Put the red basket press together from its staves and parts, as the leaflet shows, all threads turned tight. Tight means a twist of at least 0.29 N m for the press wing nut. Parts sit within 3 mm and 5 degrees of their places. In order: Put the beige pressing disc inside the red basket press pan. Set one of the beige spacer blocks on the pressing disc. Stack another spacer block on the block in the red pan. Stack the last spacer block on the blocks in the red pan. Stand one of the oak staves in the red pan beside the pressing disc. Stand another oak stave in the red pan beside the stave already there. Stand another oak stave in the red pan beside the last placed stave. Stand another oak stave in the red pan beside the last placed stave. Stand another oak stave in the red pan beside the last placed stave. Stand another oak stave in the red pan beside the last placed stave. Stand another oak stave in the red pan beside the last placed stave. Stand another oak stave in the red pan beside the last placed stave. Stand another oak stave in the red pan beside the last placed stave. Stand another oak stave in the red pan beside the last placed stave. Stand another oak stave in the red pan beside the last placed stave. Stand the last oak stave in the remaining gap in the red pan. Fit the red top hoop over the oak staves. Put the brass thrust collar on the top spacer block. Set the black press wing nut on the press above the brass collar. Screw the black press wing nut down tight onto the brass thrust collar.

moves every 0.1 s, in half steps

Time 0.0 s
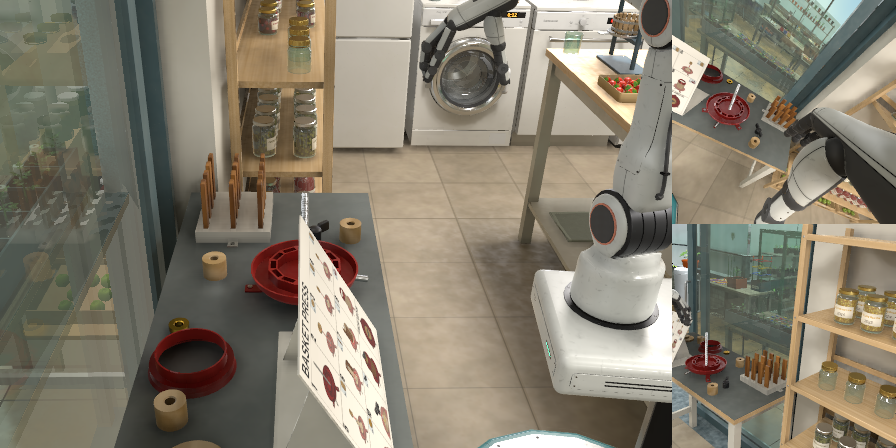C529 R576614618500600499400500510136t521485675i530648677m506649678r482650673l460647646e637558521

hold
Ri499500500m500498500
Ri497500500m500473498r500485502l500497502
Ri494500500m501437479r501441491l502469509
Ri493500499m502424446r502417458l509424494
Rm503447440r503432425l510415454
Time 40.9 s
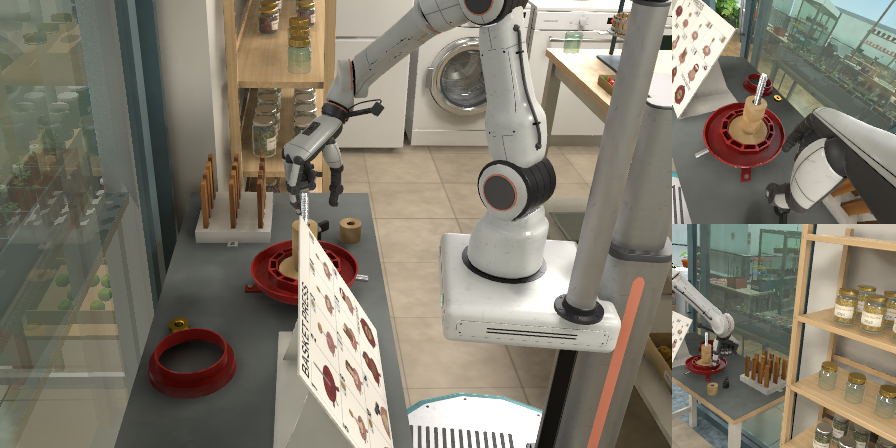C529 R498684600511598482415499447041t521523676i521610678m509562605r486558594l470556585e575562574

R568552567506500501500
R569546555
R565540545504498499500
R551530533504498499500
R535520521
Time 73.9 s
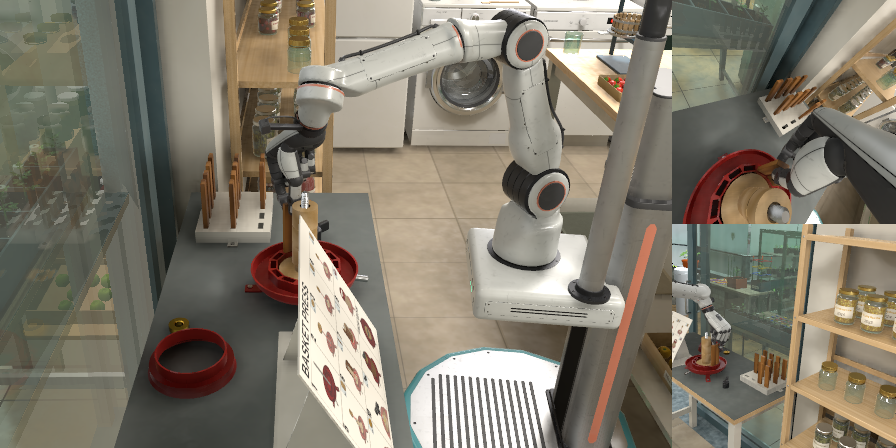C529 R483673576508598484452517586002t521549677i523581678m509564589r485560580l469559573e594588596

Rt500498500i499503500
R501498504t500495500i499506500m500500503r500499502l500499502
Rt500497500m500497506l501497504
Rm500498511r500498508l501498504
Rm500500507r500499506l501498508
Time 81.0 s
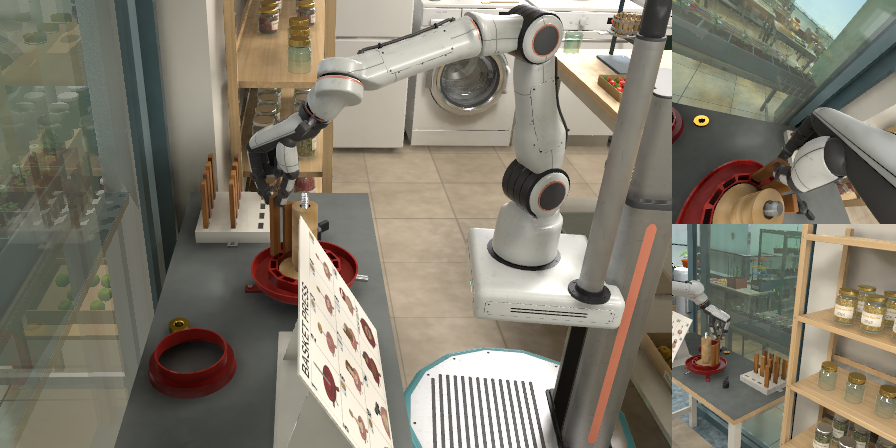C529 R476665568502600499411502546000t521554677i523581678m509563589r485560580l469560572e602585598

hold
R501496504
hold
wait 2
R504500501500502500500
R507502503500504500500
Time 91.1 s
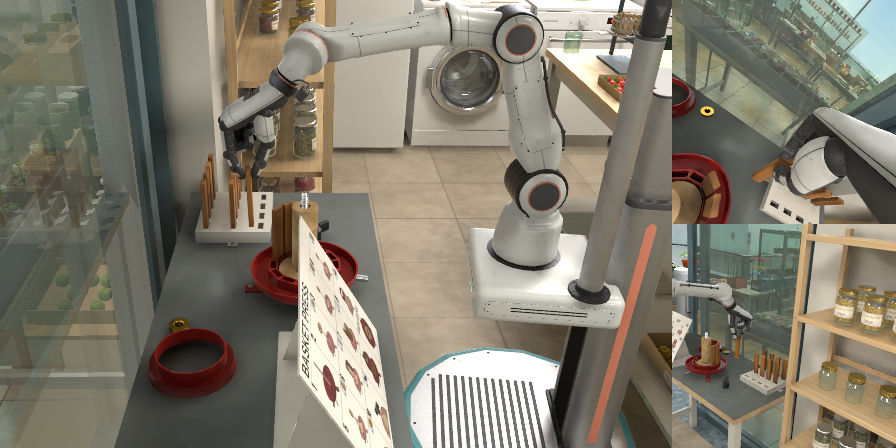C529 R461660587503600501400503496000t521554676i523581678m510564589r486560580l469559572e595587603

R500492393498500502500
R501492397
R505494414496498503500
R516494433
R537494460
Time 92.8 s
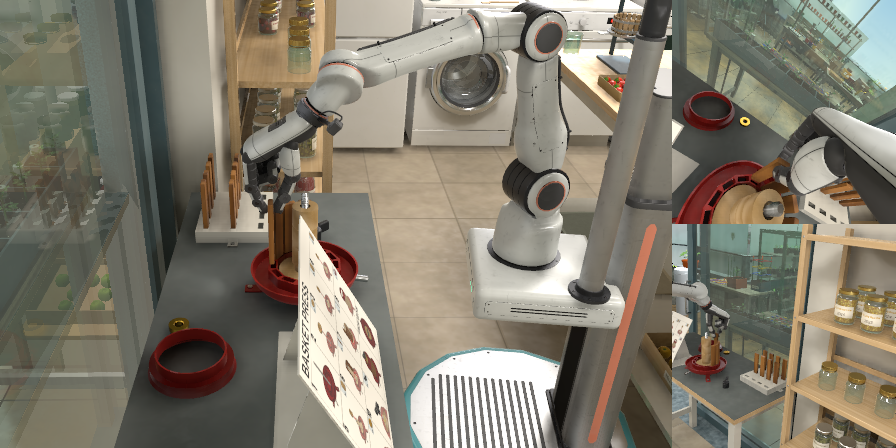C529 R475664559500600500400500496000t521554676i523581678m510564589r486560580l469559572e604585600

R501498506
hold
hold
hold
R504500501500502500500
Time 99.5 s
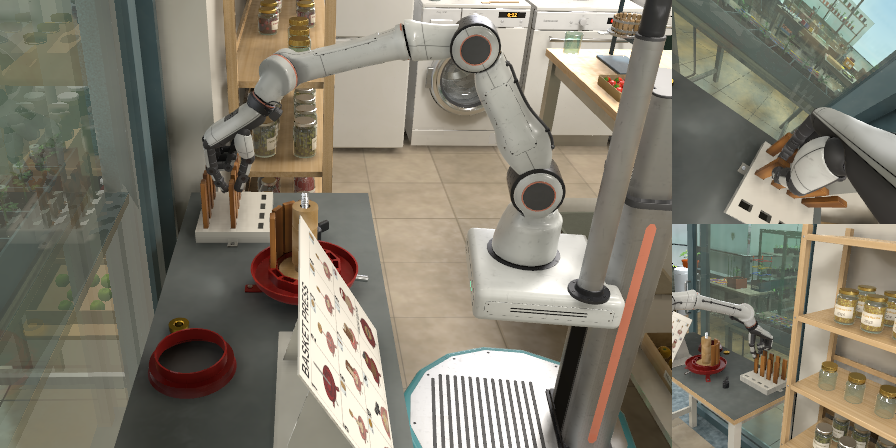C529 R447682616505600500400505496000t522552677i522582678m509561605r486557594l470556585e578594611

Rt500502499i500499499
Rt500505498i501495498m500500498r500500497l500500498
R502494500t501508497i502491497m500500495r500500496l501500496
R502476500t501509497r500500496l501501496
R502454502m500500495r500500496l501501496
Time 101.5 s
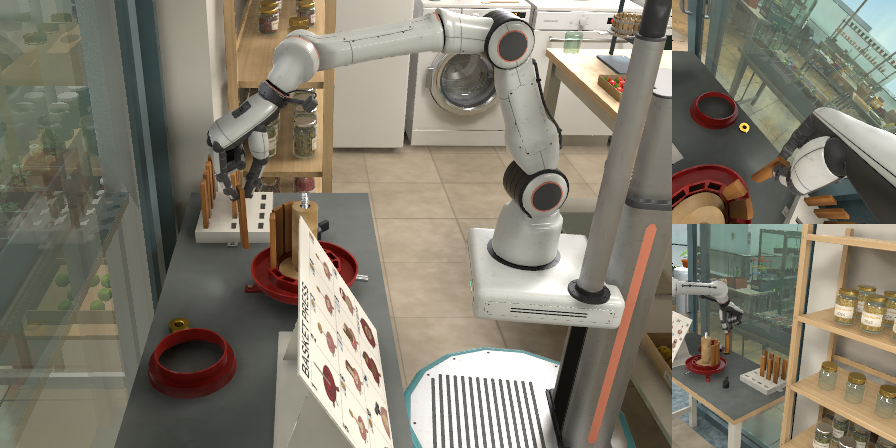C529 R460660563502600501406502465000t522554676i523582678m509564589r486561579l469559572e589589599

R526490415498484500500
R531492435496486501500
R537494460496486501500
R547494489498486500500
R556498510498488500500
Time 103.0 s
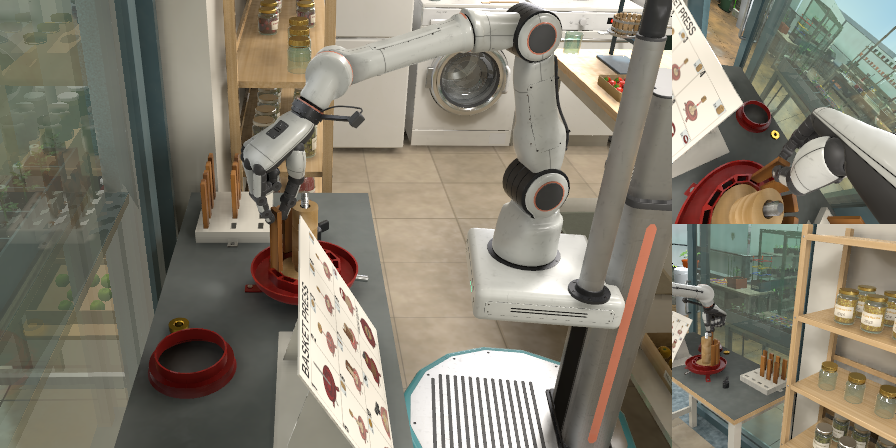C529 R478665552500600500415500447000t522554676i523581678m509564589r486561579l469559572e602585601

R503504508498506502500
R503506510498506502500
R501504510498506502500
R501506506
R503508504
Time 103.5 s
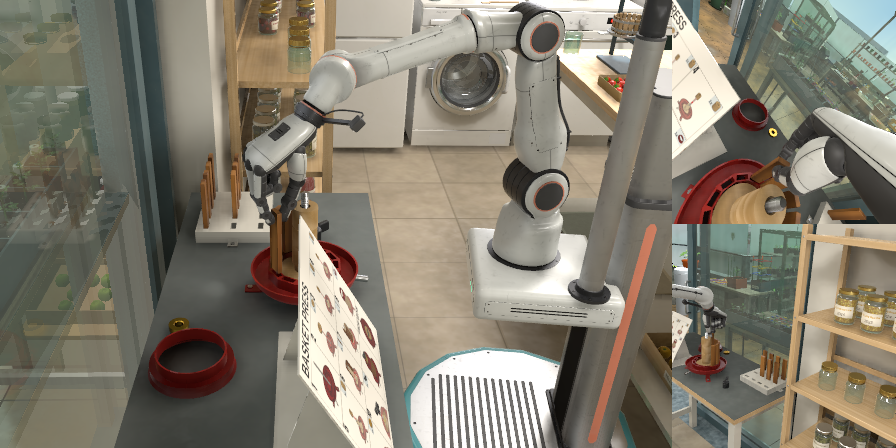C529 R478666553499600499413498451000t522554676i523581678m509564589r486561579l469559572e604585601

R502508502
R502508502
R500510500502500498500
R500508500505502493500
R498508500507502491500
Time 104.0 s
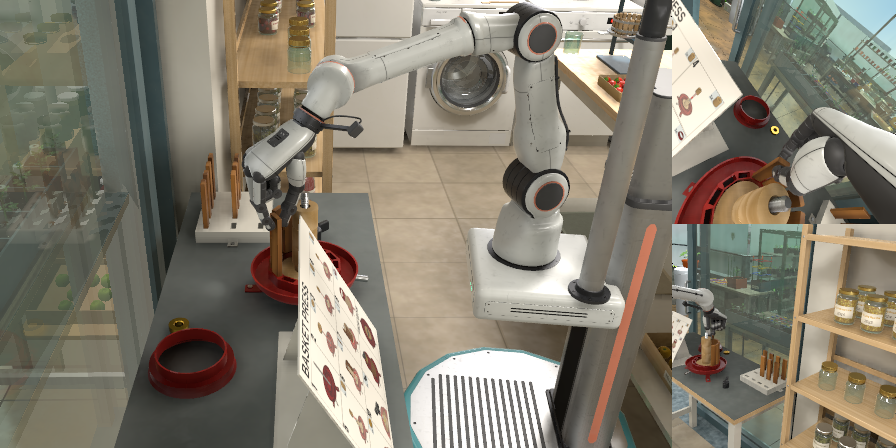C529 R478669553501600501413501451000t522554676i523581678m509564589r486561579l469559572e602585601

R498508500506500489500
R500510500504498489500
R500508500504500489500
R500508500506500489500
R500508500507500491500
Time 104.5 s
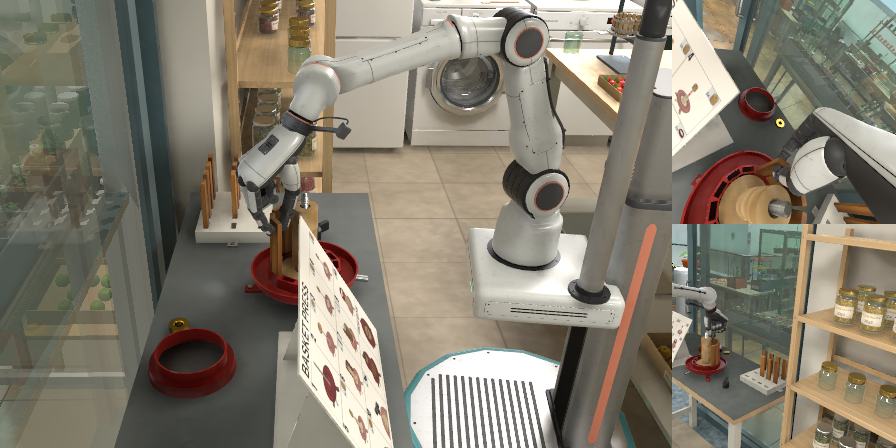C529 R478672553512599506413513452000t522553676i523581678m509564589r486561579l469559572e595587598

R500504500503500493500
R502500502
hold
hold
Ri500493498
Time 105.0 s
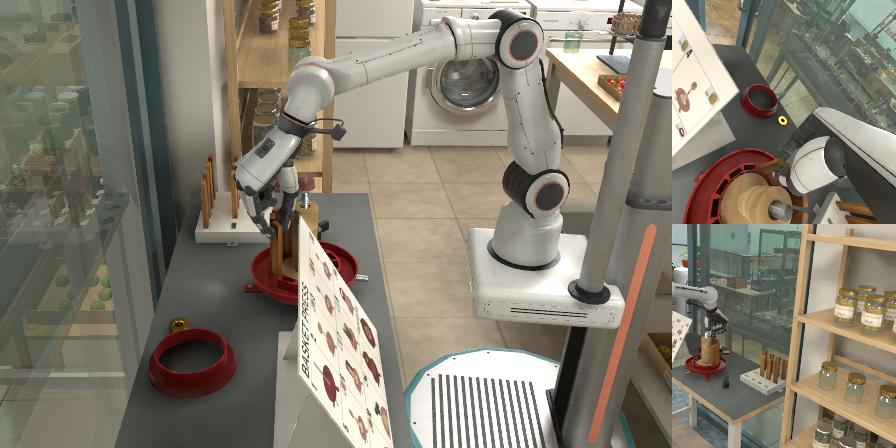C529 R478673553514599507414516452000t522553676i523581678m509564589r486561579l469559572e593588598

Rt501503499i500497499
R500498502t500499500i500501500
Rt500499500
Rt500499500i500502500
Rt500498500i500502500
Rt500497500i500503500
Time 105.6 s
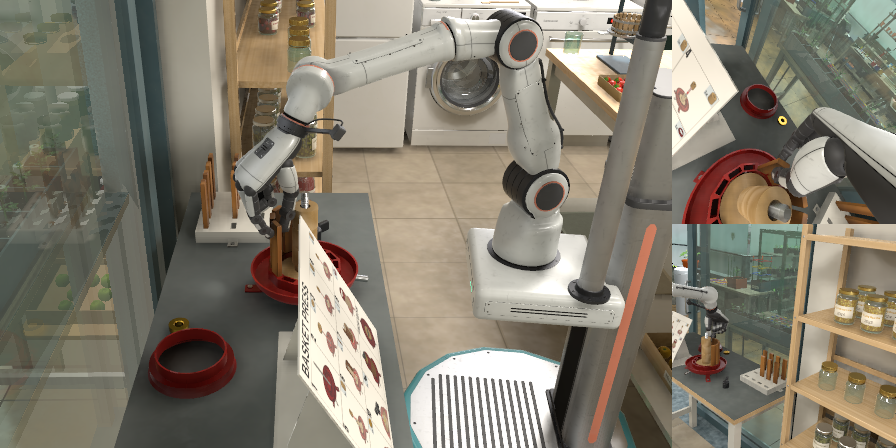C529 R478673553514599507414516452002t522551676i523583678m509564589r486561579l469559572e592588598

R502498500t500497500m500499502r500499501l500499501
R502496500t500497500i499501500m500497505r500498506l501498505
R502478502m500499504r500498505
R503454504i499500500m500500503
R501438508m500500503r500499503l500499502
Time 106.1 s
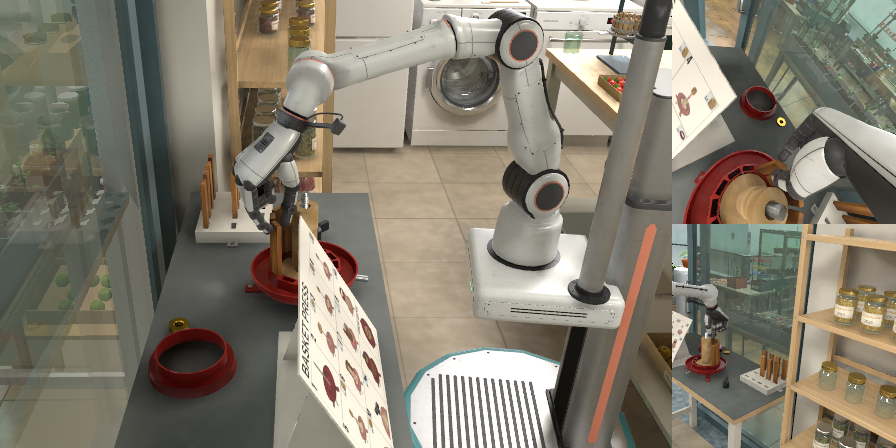C529 R477669553514599507414516452006t522547676i522586678m510562594r486559585l469557577e593588598

R498436516500502500500l500499502
R491448532500506500500i500501500m500497506r500500503l500500502
R483468549500508502500m500498506r500500503l501500502
R474490571498512502500r500500503l501500502
R469504588498516502500m499501503r500500503l500500502
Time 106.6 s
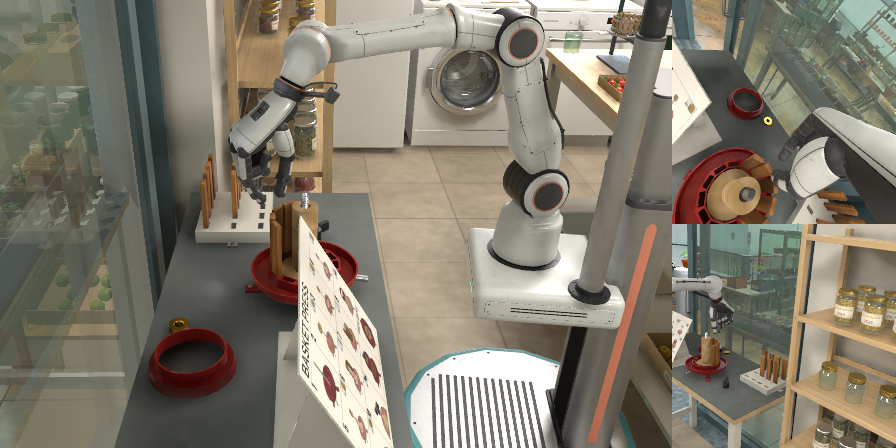C529 R473658563513599506411515457005t522547676i522587678m510559601r486558589l469557580e593588600

R466512596499516504500t499499500m499501502r500500503l500500502
R466514598499516504500m499501502r500500503l500500502
R466512598499518504500m500501502r500499502l501500502
R466512598501518506500m500501502r500499502l501500502
R466512598501516506500m500501502l501499502
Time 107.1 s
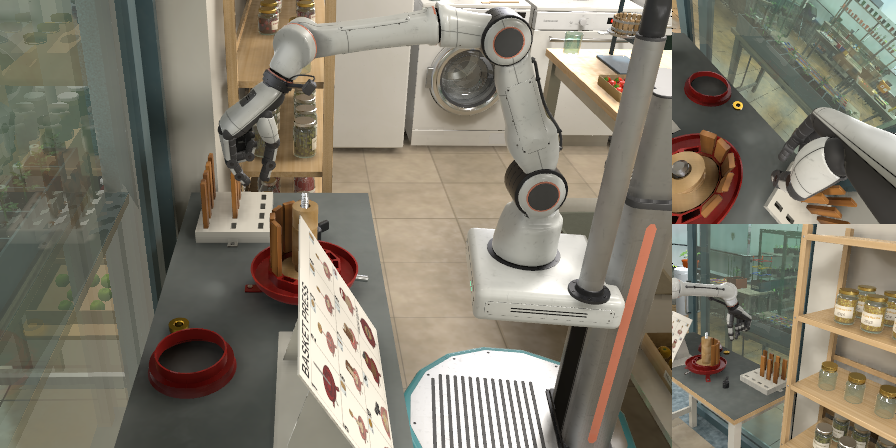C529 R464661587511599502405512471006t521546676i522587678m509561604r486558593l469556583e590589605

R466512596501516506500
R466512596501518506500m500501501
R466512596501518504500
R465510594501516506500
R469512588501516506500
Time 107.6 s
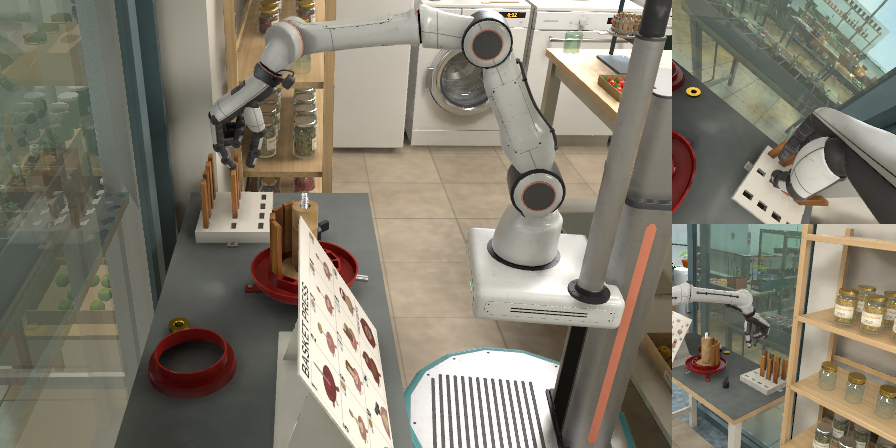C529 R452666615507600500401507487007t521546676i522587678m509562606r486557594l470556584e582592611

R475514575503514506500
R480516558503510504500
R489522534502506502500
R494528517500504502500
R499520504
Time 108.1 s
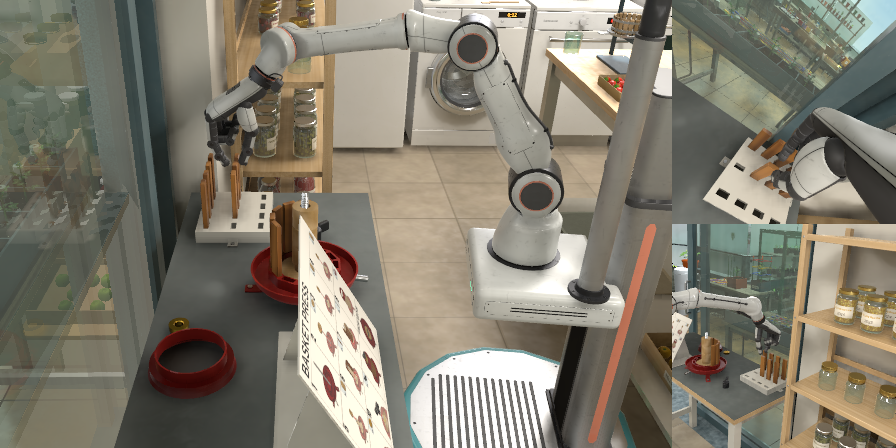C529 R447672629505600499400505496007t521546676i522587678m509562606r486557594l470556584e577595615

hold
hold
R502498500
hold
hold
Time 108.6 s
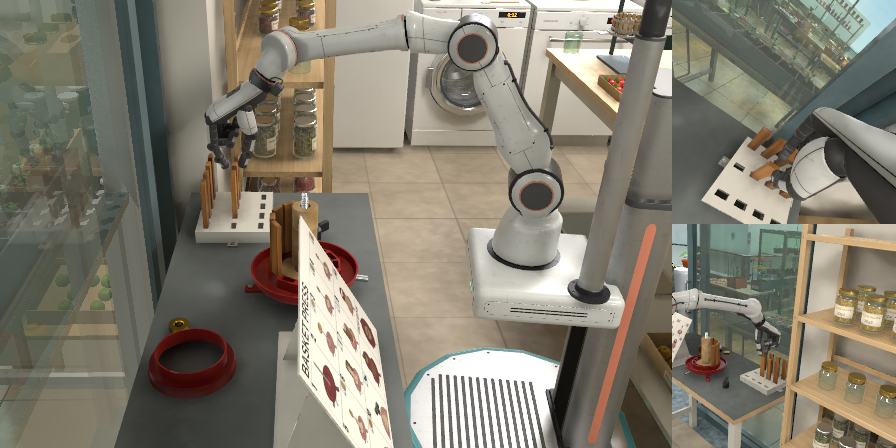C529 R447673629505600500400505496007t521546676i522587678m509562606r486557594l470556584e578595615

R502500498
hold
hold
hold
R502516500
R502532500t500502500i499499500
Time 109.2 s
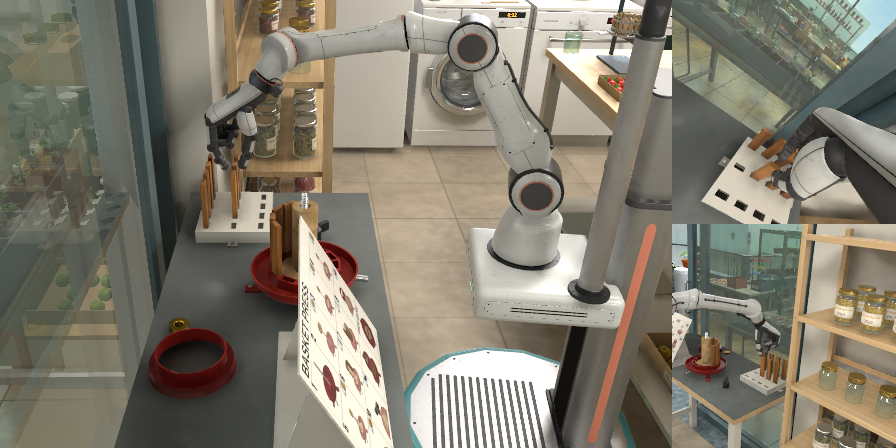C529 R447674629505600500400505496007t521546676i522587678m509562606r486557594l470556584e577595615

R502540498t500504500i500497500
R502532500t500504500i500496500
R502518500t500504500i500496500
Rt500504500i500496500
Rt500504500i500496500
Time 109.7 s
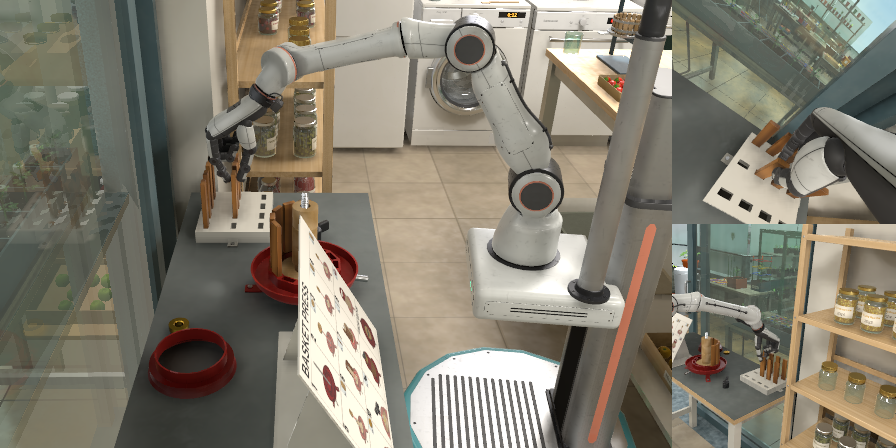C529 R447681628505600500400505496000t521551677i522582678m509562606r486557594l470556584e576595615

Rt500501500i500498500
Rt500503499i500497499m500500499r500500499
R502494502t501506498i501494498m500500496r500500496l500501497
R502476502t501509497i501491497m500499495l501500496
R502452500m500500495r500500496l501501496
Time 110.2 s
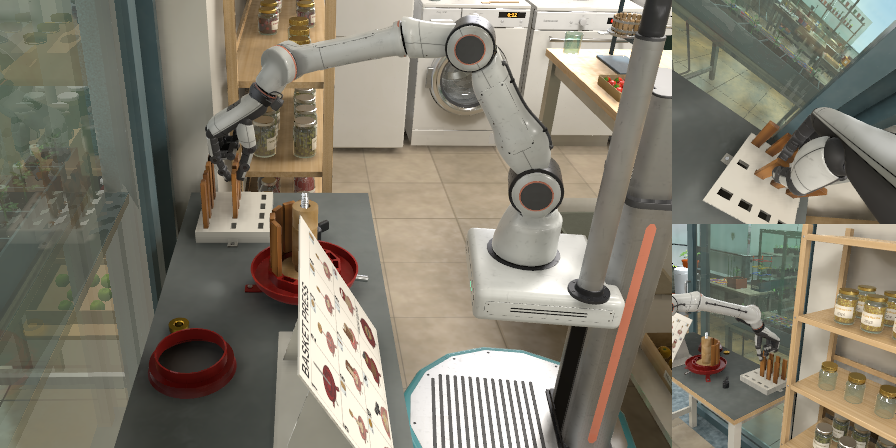C529 R447679629505600500400505496000t521553676i523581678m509562602r486557591l470556582e577595615

R504434499t501509497i502491497m500500495r500500496l501501496
R504426497502498500500m500500496r500500496
R508432487500494500500m500500496r500501496l500501497
R516440469500490500500i501491497m500500496r499501496l500501497
R525446448500482500500m500500496r499501496l500501497
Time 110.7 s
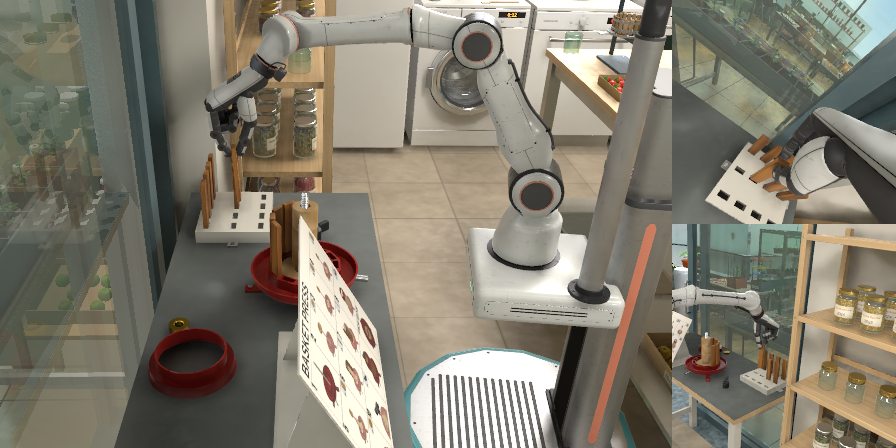C529 R448664626504600500400504493000t521553676i523581678m509562596r486557585l470558577e580593613

R534444430500474500500m500500496r500501496l500501497
R539446423500472500500m500500496r500501497l500501497
R539444419498470500500
R540440417498468500500m500502498r499502498
R540440417498470500500
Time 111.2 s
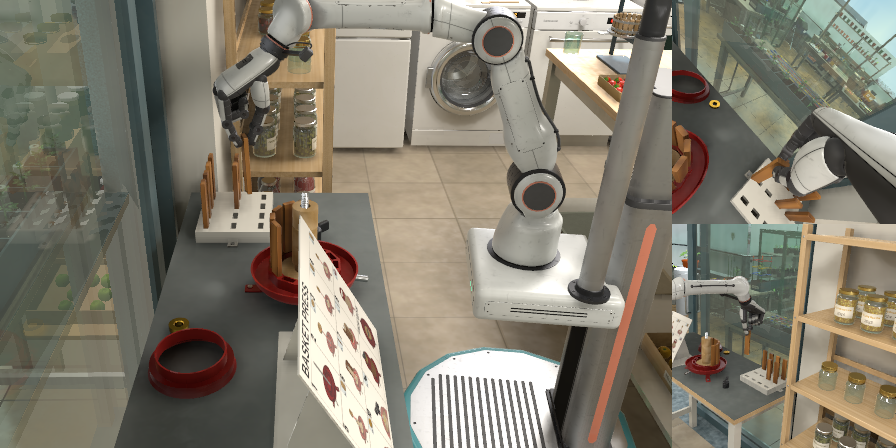C529 R458647605502600502406503466000t521553676i523581678m509563590r486559580l469559573e589589609

R540440415498470500500
R540442417498470498500
R540442417498468498500
R540440417496470501500
R540438417496470501500
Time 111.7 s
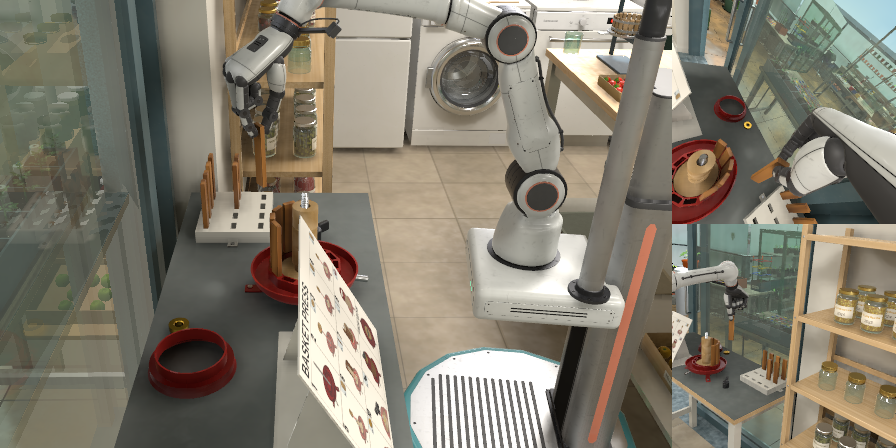C529 R468631582501600502419502441000t521553676i523581678m509564589r486560580l469559572e593587605

R540442417498470498500
R540450415498468498500
R542460413496468499500
R540480417496468499500
R537502424498470498500
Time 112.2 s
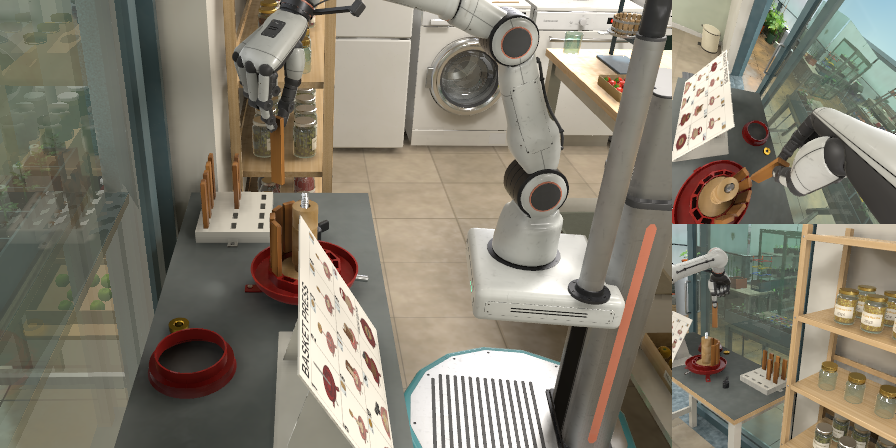C529 R479620559500600501440501420000t521553676i523581678m509564589r486560580l469559572e592588602

R531530437498476500500
R525556452498482500500
R518580469496488499500
R509596480496492499500
R505604491
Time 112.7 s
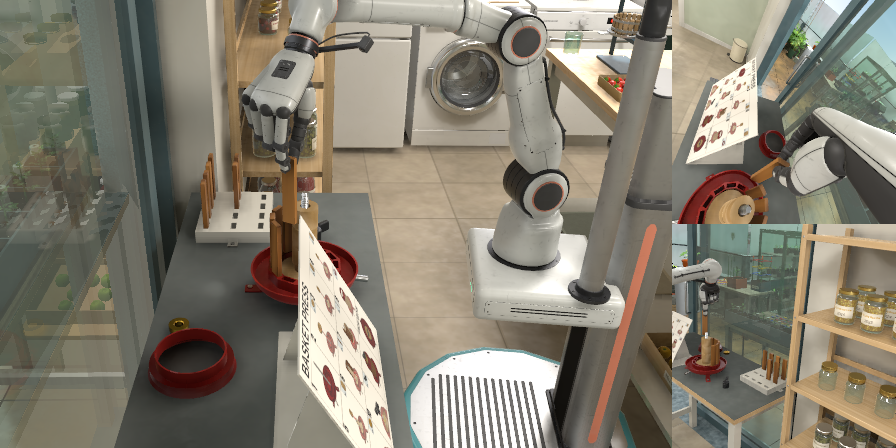C529 R485637546500600500453500411000t521553676i523581678m509564589r486560580l469559572e595587600

R504606497
R503598504
R503586504
R503566504
R502546502
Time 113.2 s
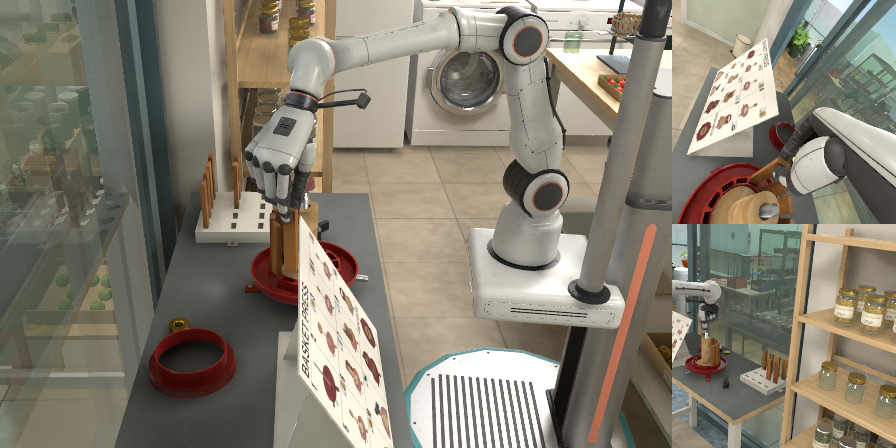C529 R485662545501600499454500411000t521553676i523581678m509564589r486560580l469559572e596587600

R502520502
hold
hold
hold
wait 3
R501496504
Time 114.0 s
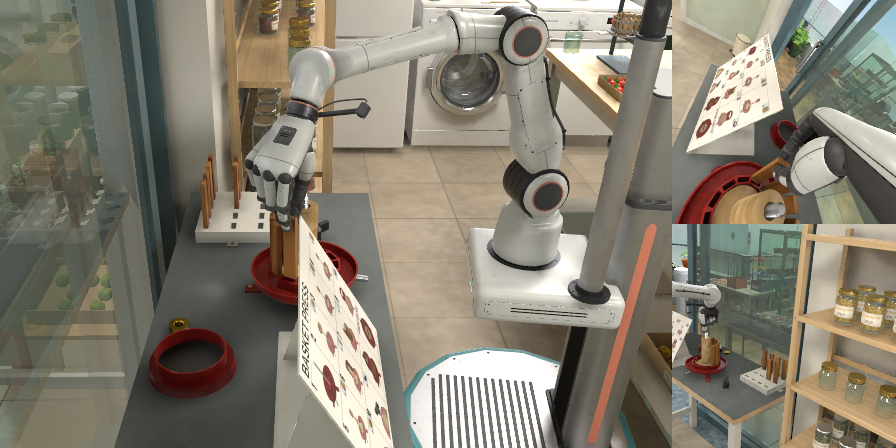C529 R485665545500600499454499411000t521553676i523581678m509564589r486560580l469559572e596587600

hold
hold
hold
R503500504
R501502506500504500500
R497504507500506500500
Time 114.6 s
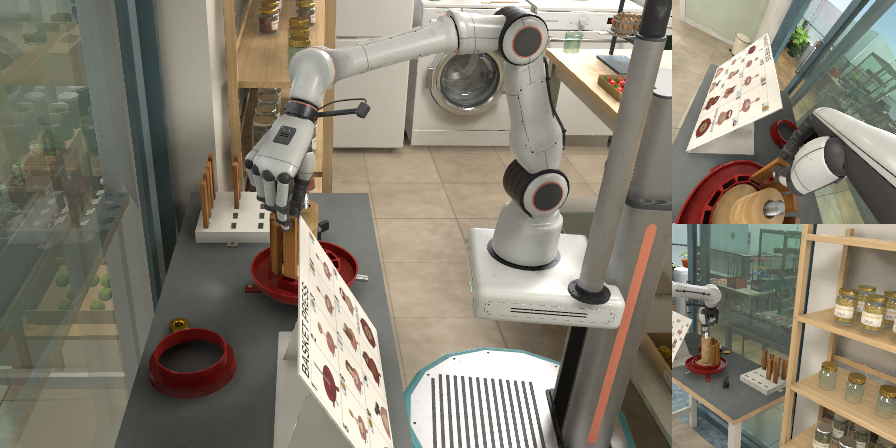C529 R485665546500600499453499412000t521553676i523581678m509564589r486560580l469559572e596587600

R497502507498508500500
R499504506t502508498m500500499r500502499
R501506504
R501510504
R502510502
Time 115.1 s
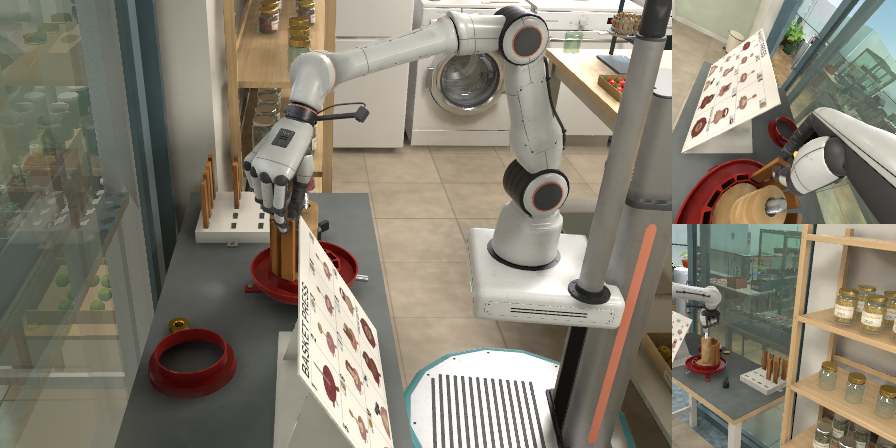C529 R484667547500600498449499414000t522553676i523581678m509564589r486561579l469559572e596587601

R502510502502500500500
R502508500506500497500
R500508500508500497500
R500508498509500495500
R500508500509500495500
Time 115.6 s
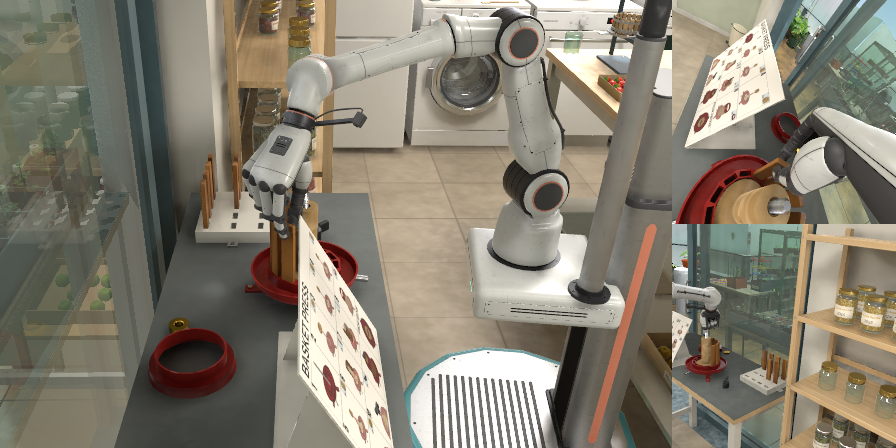C529 R484670547504600504450505414000t522553676i523580678m509564589r486561579l469559572e593588599

R500508500509500495500
R502508500509500495500
R500508498511500494500
R500506498509500495500
R500502500506500497500
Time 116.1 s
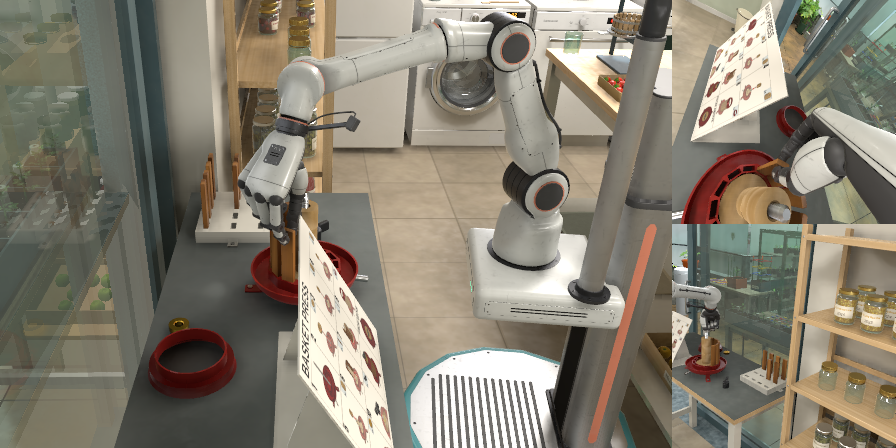C529 R484673547508599512450515415000t522552676i523580678m509564589r486561579l469559572e589589597

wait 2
Rt501507498i501494498
Rt500502500i500498500
Rt500499500i500501500
Rt500499500i500502500
Rt500498500i500502500
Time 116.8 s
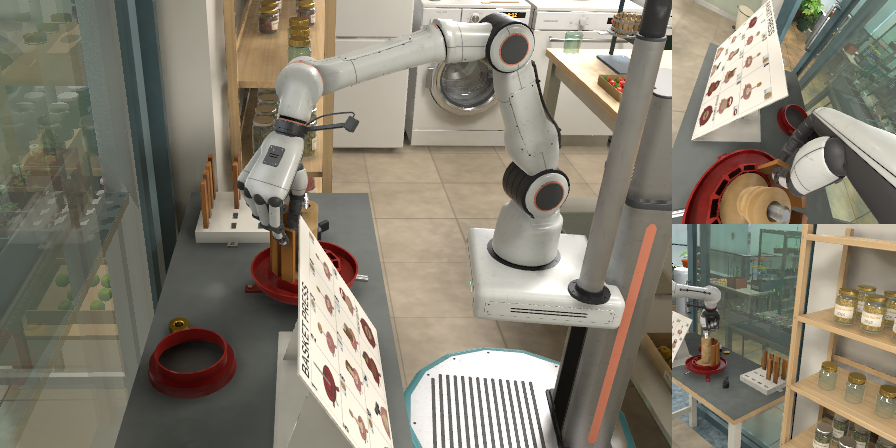C529 R484673547509599514450517415001t521550677i523581678m509564589r486561579l469559572e588590597

Rt500498500i499503500
R502498500t500497500i499503500
Rm500498504r500498503l501498503
Rt500498500i500502500m500499506r500498505l500498505
Ri500502500m499499511r500497510l501496505
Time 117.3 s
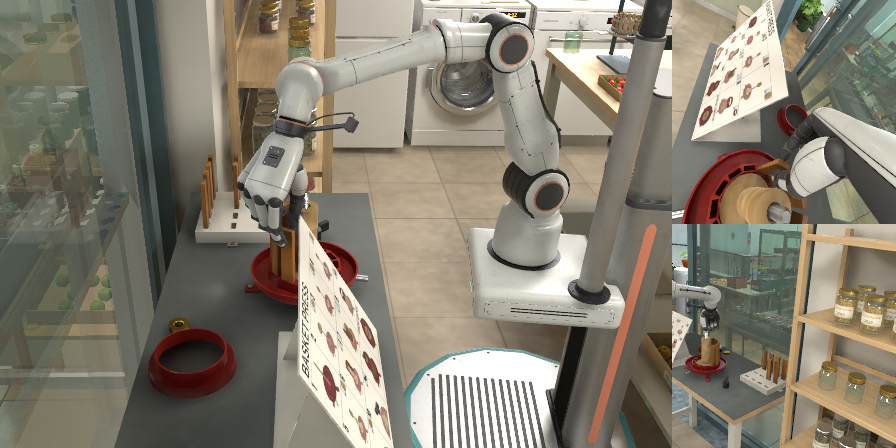C529 R483673546509599514450517415006t521547677i522586678m509563594r486559583l469557576e588590597

R503492504m499499509l501498507
R503472504m500501506r500500505l501500505
R503450504m500500503r500500503l500501504
R499436508500502500500m500500503r500500503l500500503
R497438519500506500500m500500503
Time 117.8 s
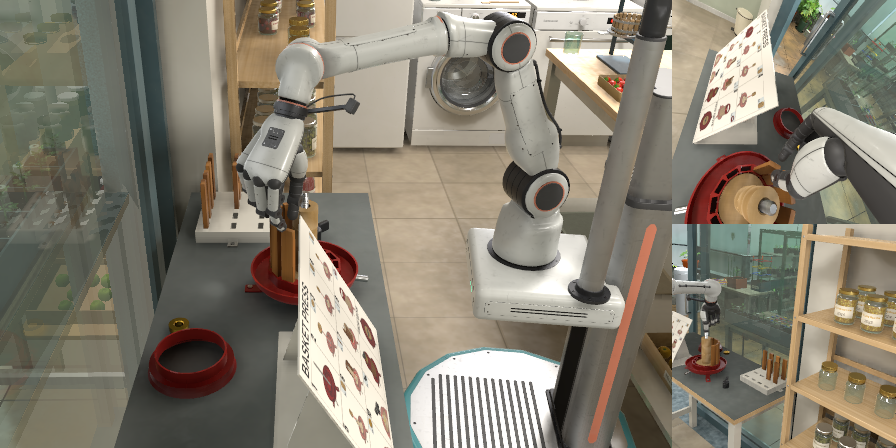C529 R483664547509599514450516415006t521546677i523587678m509562602r486558592l469556583e589589597

R489452536498510500500m500500503r500499502
R484472553498516500500l501500501
R475490575498522502500
R469504588498524502500
R466510596498528502500
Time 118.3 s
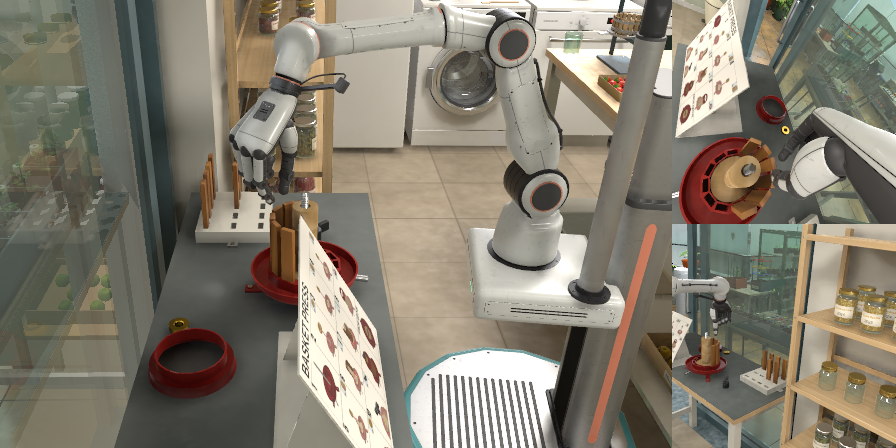C529 R476659565510599510434514426006t521546677i522587678m509562605r486557594l470555585e590589601

R466510596498528502500
R466508598499528504500
R466510598499530504500
R466510598501530504500
R466510598501528504500
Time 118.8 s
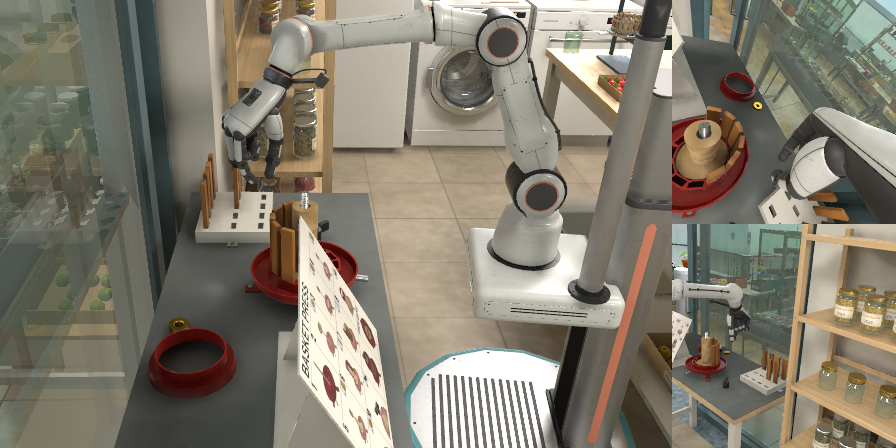C529 R467661589510599505417511445006t521546677i522587678m509562605r486557594l470555585e588589606

R468510596501528504500
R466510596501528504500
R465508594501528506500
R466508596501528506500
R467508594501528504500
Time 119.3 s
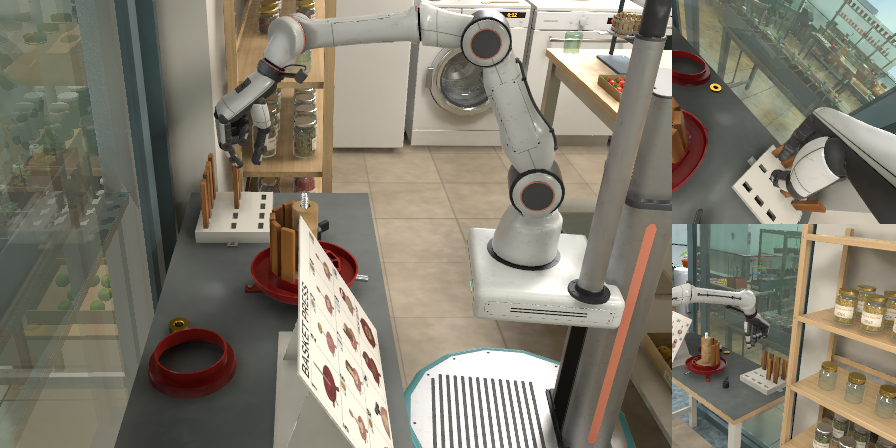C529 R456665618508600501405508471006t521546677i522587678m509562605r486557594l470555585e583592612

R467510594503528504500
R469510590503528506500
R472510581503526506500
R477510564503520504500
R484516545503514504500
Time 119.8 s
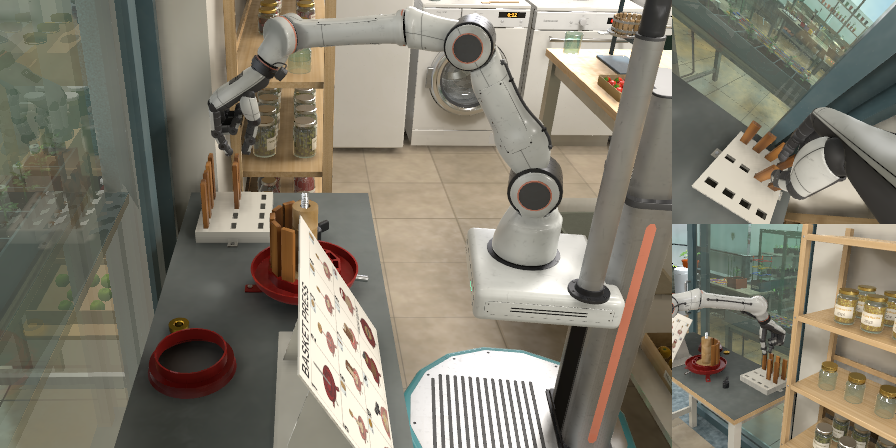C529 R448668639506600499400506493006t521546677i522587678m509562605r486557594l470555585e577596618

R490524526503508504500
R496526513
R500516502
R502504500500500500500
hold
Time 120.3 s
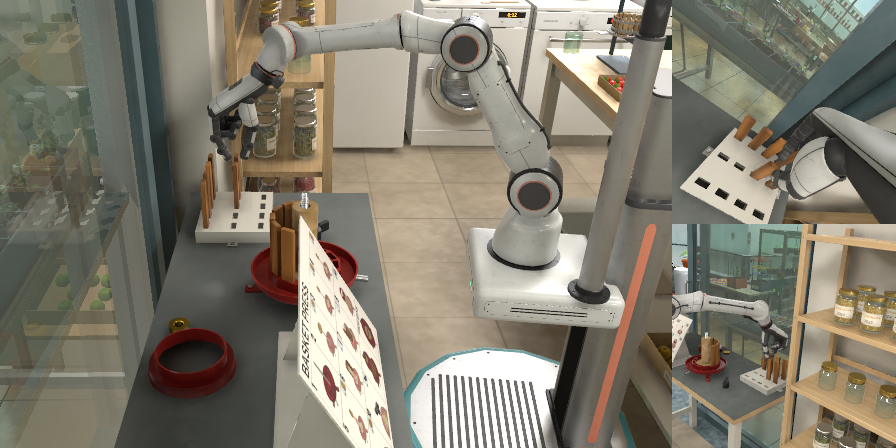C529 R447673641505600500400505496006t521546677i522587678m509562605r486557594l470555585e575597619

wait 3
R502498498
hold
R502498498
hold
hold
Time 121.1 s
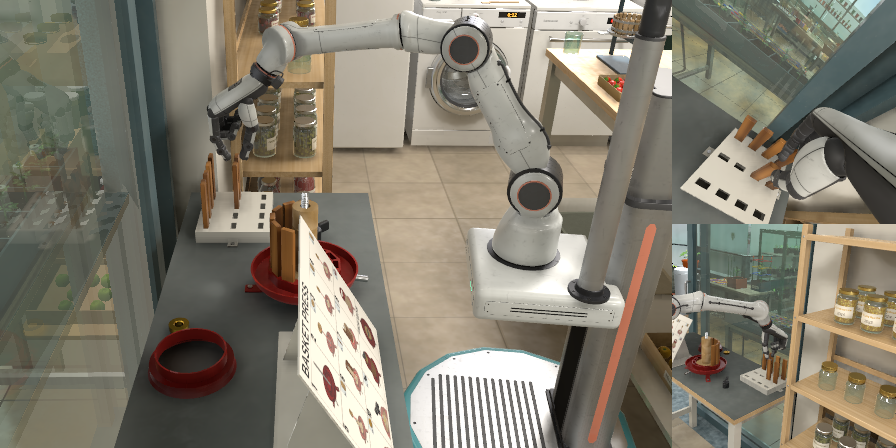C529 R446673641505600500400505496006t521546677i522587678m509562605r486557594l470555585e575597619

R502502500
R502516500
R500532500t500504500i500498500
R500538500t500506500i500496501
R502534502t500506500
